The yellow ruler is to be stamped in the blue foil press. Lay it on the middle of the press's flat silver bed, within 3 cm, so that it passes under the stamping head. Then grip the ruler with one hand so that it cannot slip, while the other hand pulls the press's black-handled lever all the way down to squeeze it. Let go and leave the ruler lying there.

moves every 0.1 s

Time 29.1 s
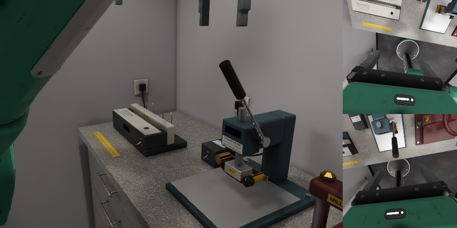C517 R524498402500600500549500413110e499460314 L452485486499600500550500413110e363458493

R499499499 L499499499500500500497
L496505503500498500500e501507508
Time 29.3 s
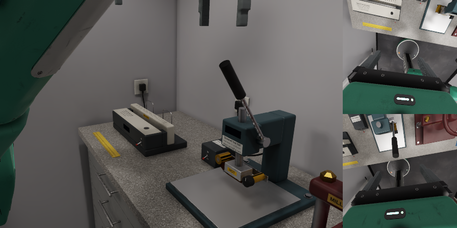C517 R524498402500600500549500413110e499460314 L452485486499600500550500414107e363458493

L492515511500494501496e499519520
L487527520499489501500e496532531
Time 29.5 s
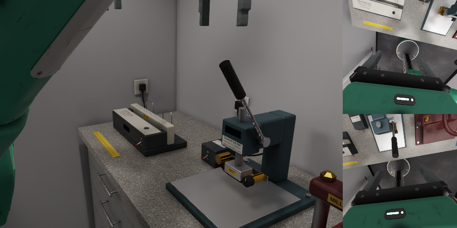C517 R525498402500600500549500413110e499460314 L450489489498600500555501416103e363462496

L483535528498486501495e490539533
L480539532498484502500e486537528
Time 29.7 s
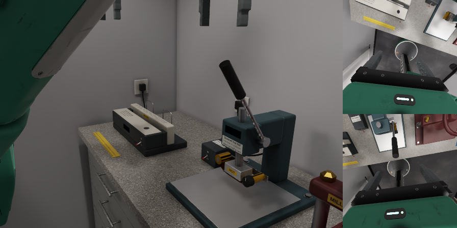C517 R525498403500600500549500413110e499460314 L447498496498600498564500423098e360470504

L480540531498484502496e484534523
L481539529499484502500e483532519
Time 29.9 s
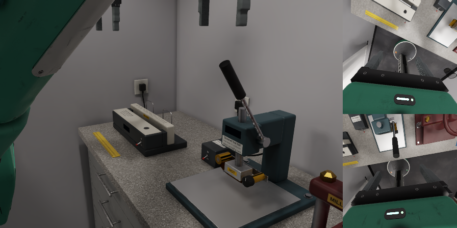C517 R524498403500600500549500413110e499460314 L442506503497600496573500431094e356478509

L481539529499484502495e483533517
L481538529498485501500e483534515
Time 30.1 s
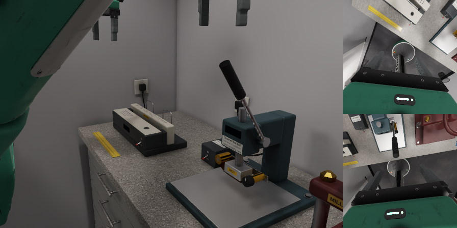C517 R524498402500600500549500413110e499460314 L438515509496600495580500440089e352485512

L482539529498484501495e483535514
L481539530498484501500e484535512
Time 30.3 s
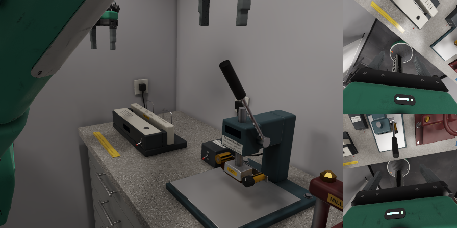C517 R524498403500600500549500413110e499460314 L435523516496600493587500450084e348493515

L481539530499484501496
L482538529499485501500
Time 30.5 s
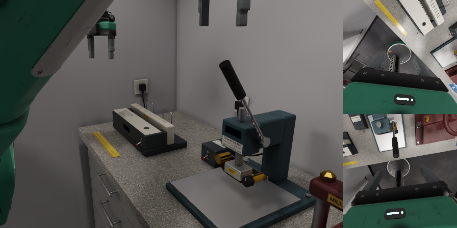C517 R524498403500600500549500413110e499460314 L431532523496600491592500461080e344500517

L482538529498484501495e487534507
L482539529498484501500e486533505
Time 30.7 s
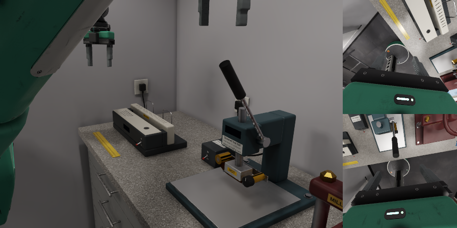C517 R524498402500600500549500413110e499459314 L427540529497599489596500472075e340508519

L481539530498484501496e486527502
L482538529498484500500
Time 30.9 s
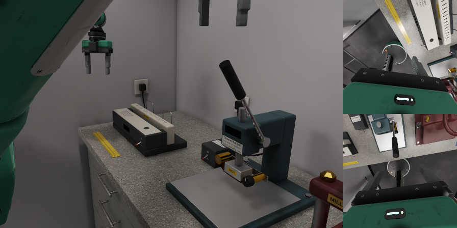C517 R524498403500600500549500413110e499459314 L423549536498599487599500484071e337514519

L482538529498484500495
L482539529498485500500
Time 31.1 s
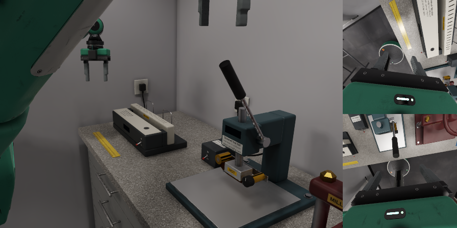C517 R524498403500600500549500413110e499459314 L419558543499599485600500495066e334519519

L482538529499485500496e491520499
L482539530499484500500e494519500
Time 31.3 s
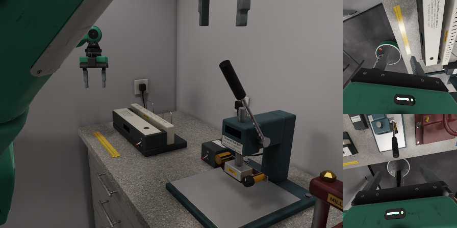C517 R524498403500600500549500413110e499460314 L415566549501599483600500506062e331524518

L482539530498484500495
L483539530498484500500
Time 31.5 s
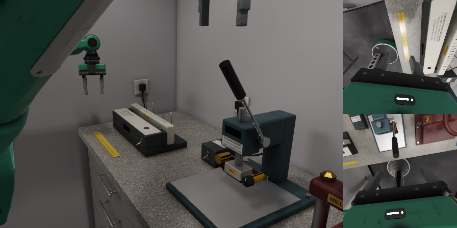C517 R524498403500600500549500413110e499460314 L412575556503598481598500518057e330527518

L484539528499484499500
L486543526499484499500
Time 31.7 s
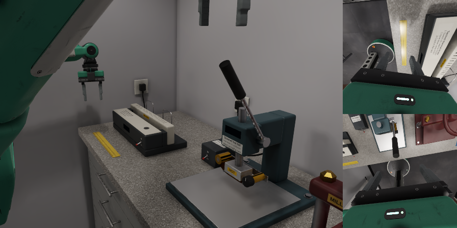C517 R524498403500600500549500413110e499460314 L408584562506598481595500530057e329529518

L489544523499484499500
L492547520499485499500
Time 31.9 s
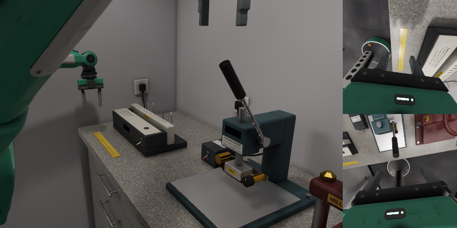C517 R524498403500600500549500413110e499460314 L406594567509598480591500541057e330530518

L495549516499488499497
Re501501503 L498550513500492499497e517506507
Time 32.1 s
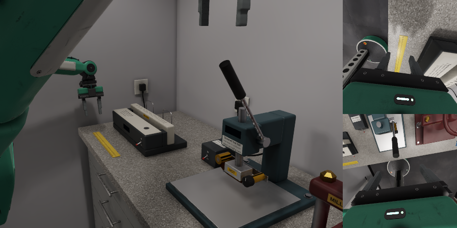C517 R524498403500600500549500413110e499460314 L405605571511597480588500548054e332530519

L502550509
L503545505
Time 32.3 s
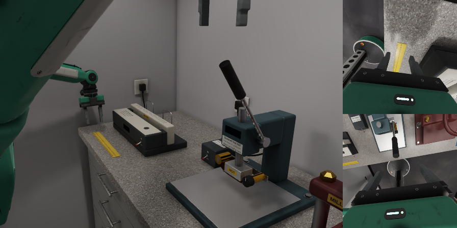C517 R524498403500600500549500413110e499460314 L406616573511597480587500550054e335532520

L504532502
L502518500
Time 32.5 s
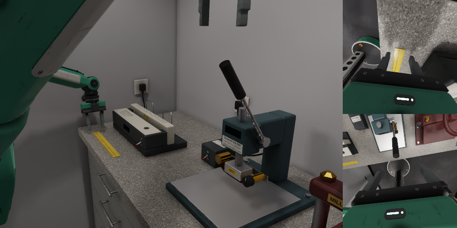C517 R525498403500600500549500413110e499460314 L407622573511597480587500549054e339532522

R499499497
L500499498
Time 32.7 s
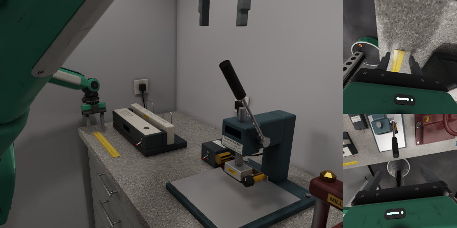C517 R524498403500600500549500413110e499460314 L407623573511597481587500549054e340533522

hold
hold
hold
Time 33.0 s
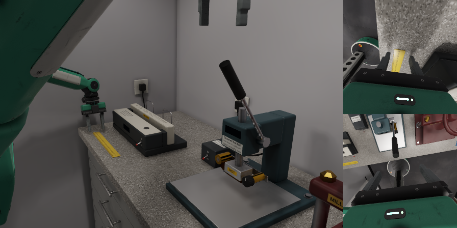C517 R524498402500600500549500413110e499460314 L407623573512597481587500549054e340533522

hold
L500497498
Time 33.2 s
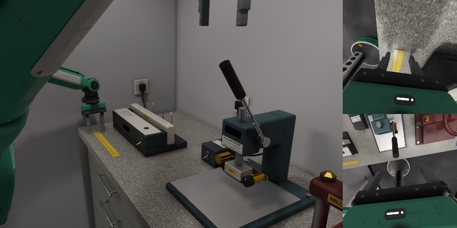C517 R524498403500600500549500413110e499460314 L407623573511597481587500549054e340533522

hold
hold
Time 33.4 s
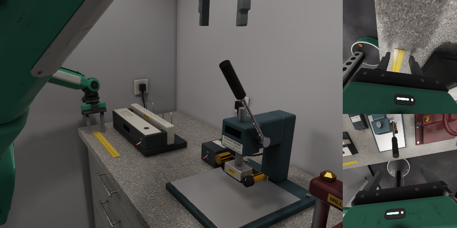C517 R524498403500600500549500413110e499460314 L407623573511597481587500549054e339533522

L499498498
hold
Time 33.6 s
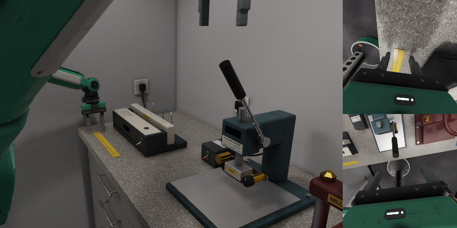C517 R524498402500600500549500413110e499460314 L407623573511597481587500549054e339533522

hold
L500501498
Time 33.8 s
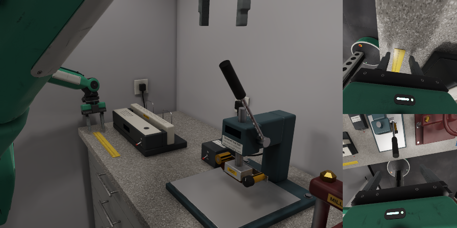C517 R524498403500600500549500413110e499460314 L407623573511597481587500549054e339533522

L499503497500500501500
L499504496
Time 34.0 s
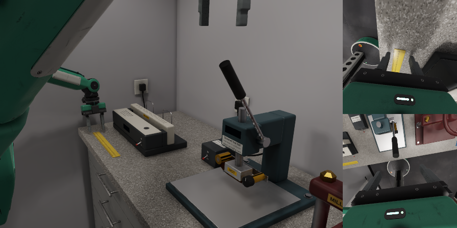C517 R524498403500600500549500413110e499460314 L407624573511597481587500549054e340533522

L499504496
L499504496
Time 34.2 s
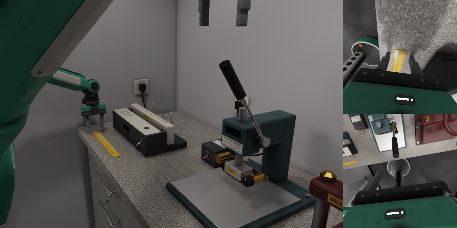C517 R524498403500600500549500413110e499460314 L407625572511598481587500549054e340533522

L499504497
L500504499
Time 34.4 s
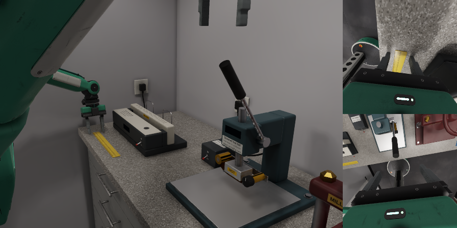C517 R524498403500600500549500413110e499460314 L406626572510598480587501549054e340533522

L500504499
L500504499
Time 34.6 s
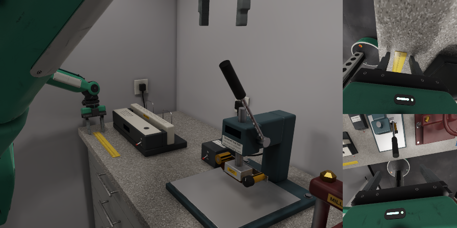C517 R524498402500600500549500413110e499460314 L406627572511598480587501549054e340533522

L500498499
hold
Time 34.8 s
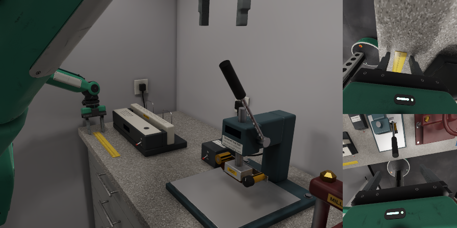C517 R524498402500600500549500413110e499460314 L406627572510598480587501549054e341534522

L500499499
hold
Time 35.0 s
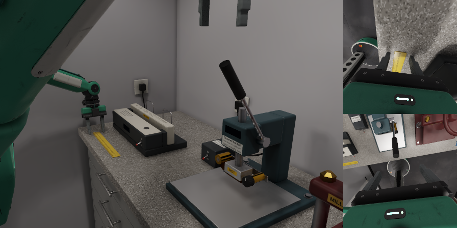C517 R524498403500600500549500413110e499460314 L407627572510597480587501549054e340534522

hold
hold
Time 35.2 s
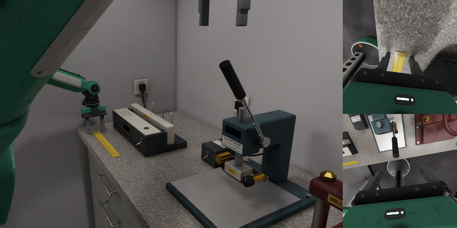C517 R524498403500600500549500413110e499460314 L407627572510598481587500549054e340534522

L499499498500500500460
L499499498500500500460
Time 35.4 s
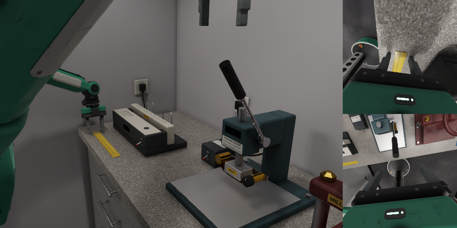C517 R524498402500600500549500413110e499460314 L406627572510598480587501549039e340534522

L500499499500500500461
hold
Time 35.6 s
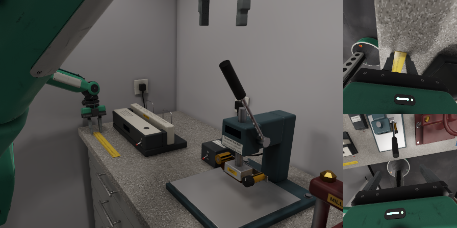C517 R524498402500600500549500413110e499460314 L406627572510598480587501549033e340534522

hold
hold
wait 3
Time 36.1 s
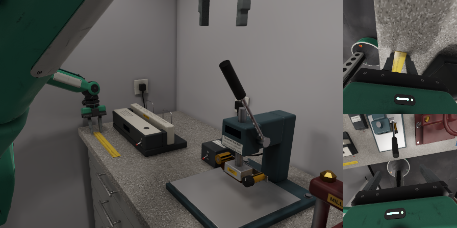C517 R524498402500600500549500413110e499460314 L406627572510598480587501549033e340534522

L500487496
L500476492
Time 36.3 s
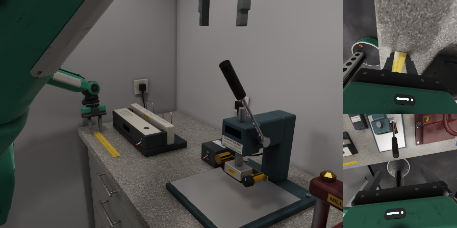C517 R525498403500600500549500413110e499460314 L407624571510598481587501549033e338533521

L505467481
L512466469
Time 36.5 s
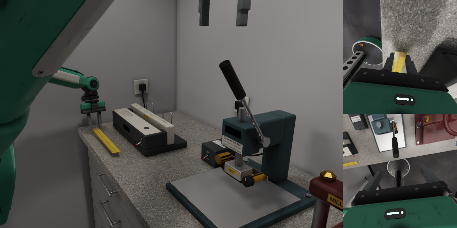C517 R524498403500600500549500413110e499460314 L407619569510598481587501549033e335533520

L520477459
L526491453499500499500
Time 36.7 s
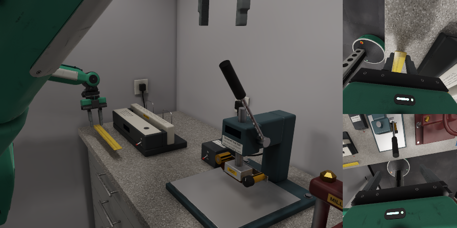C517 R524498402500600500549500413110e499460314 L411613560510598481587500549033e332533519

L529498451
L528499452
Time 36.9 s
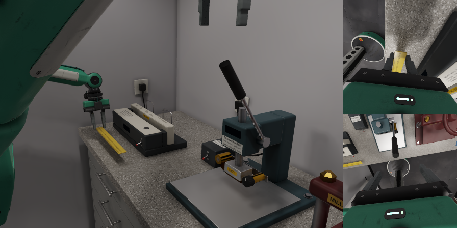C517 R524498402500600500549500413110e499460314 L417613550511598481587500550033e332533519

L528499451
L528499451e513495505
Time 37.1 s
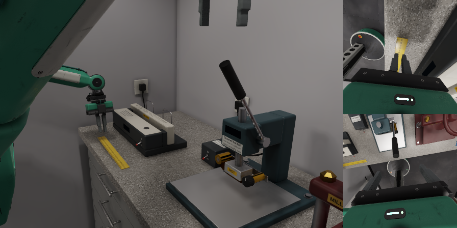C517 R524498403500600500549500413110e499460314 L423613540511597480587500549000e333533520

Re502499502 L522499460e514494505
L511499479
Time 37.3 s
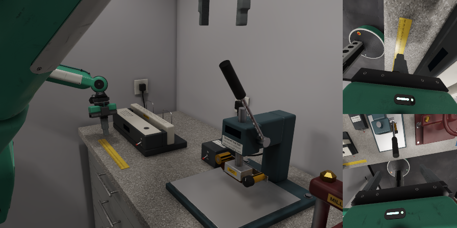C517 R524498402500600500549500413110e499459314 L429613531511597481587500549000e336531521

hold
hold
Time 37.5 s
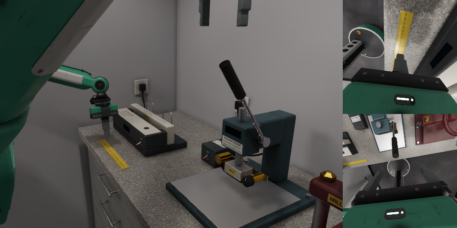C517 R525498402500600500549500413110e499459314 L430613530511597480587500549000e336531521

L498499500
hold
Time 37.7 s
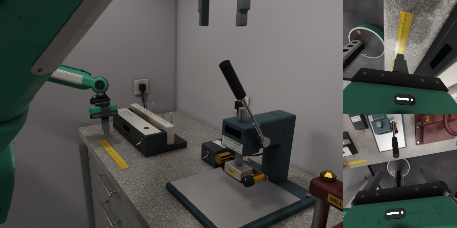C517 R524498403500600500549500413110e499459314 L429613530511597480587500549000e336531521

hold
L495499507500500500514
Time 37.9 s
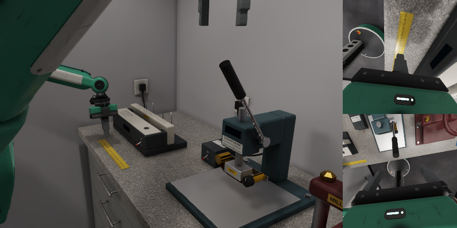C517 R524498402500600500549500413110e499459314 L429613530511597480587500549000e336531521

L490500517500500500536
L485502526
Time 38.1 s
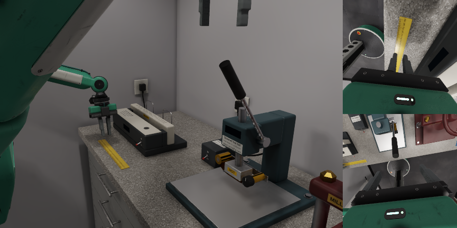C517 R525498402500600500549500413110e499459314 L427614534511597480587500549028e335532520

L482505531501500500528
L482511531
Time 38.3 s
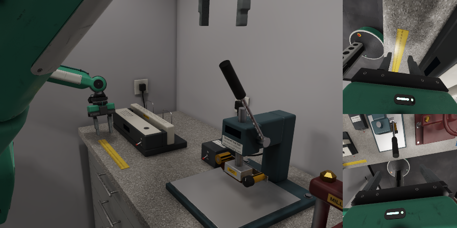C517 R524498403500600500549500413110e499459314 L424615540511597480587500549055e334532520

L485516527
L490517518
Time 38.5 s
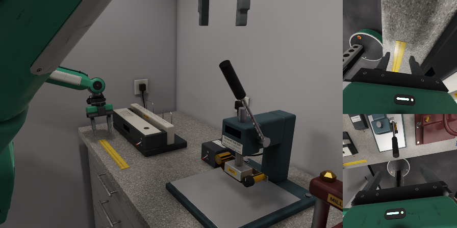C517 R524498403500600500549500413110e499459314 L420618547511597480587500549056e334533520

L495515508
L498509501
